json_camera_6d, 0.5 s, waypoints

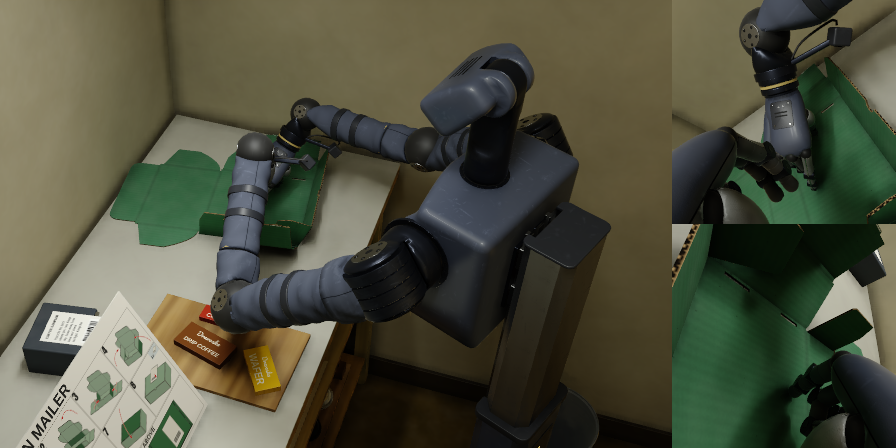R -162 -64 2226, -28 60 75, -51 56 -65, 62, tips 11 -7 124, 12 97 125, 6 44 73, -10 40 65, -22 39 58. L -155 -78 2014, -13 68 72, -8 72 -69, 30, tips 15 -25 124, 24 -69 125, 6 -69 125, -10 -41 65, -22 -40 58. Base. Camera 1486, 4 -73 -68
{"right": {"position": [-0.162, -0.064, 2.226], "rotation": [0.811, 0.565, -0.154, -0.515, 0.562, -0.647], "gripper": 0.062, "thumb": [0.011, -0.007, 0.124], "index": [0.012, 0.097, 0.125], "middle": [0.006, 0.044, 0.073], "ring": [-0.010, 0.040, 0.065], "little": [-0.022, 0.039, 0.058]}, "left": {"position": [-0.155, -0.078, 2.014], "rotation": [0.988, 0.147, 0.039, -0.080, 0.718, -0.691], "gripper": 0.030, "thumb": [0.015, -0.025, 0.124], "index": [0.024, -0.069, 0.125], "middle": [0.006, -0.069, 0.125], "ring": [-0.010, -0.041, 0.065], "little": [-0.022, -0.040, 0.058]}, "base": [0.000, 0.000, 0.000]}

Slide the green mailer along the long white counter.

{"right": {"position": [-0.161, -0.052, 2.236], "rotation": [0.817, 0.552, -0.167, -0.514, 0.567, -0.644], "gripper": 0.059, "thumb": [0.015, -0.003, 0.125], "index": [0.015, 0.097, 0.125], "middle": [0.006, 0.044, 0.073], "ring": [-0.010, 0.040, 0.065], "little": [-0.021, 0.040, 0.057]}, "left": {"position": [-0.153, -0.092, 2.028], "rotation": [0.982, 0.166, 0.087, -0.053, 0.690, -0.722], "gripper": 0.034, "thumb": [0.015, -0.022, 0.124], "index": [0.024, -0.072, 0.125], "middle": [0.006, -0.071, 0.125], "ring": [-0.010, -0.040, 0.066], "little": [-0.021, -0.039, 0.059]}, "base": [0.000, 0.000, 0.000]}
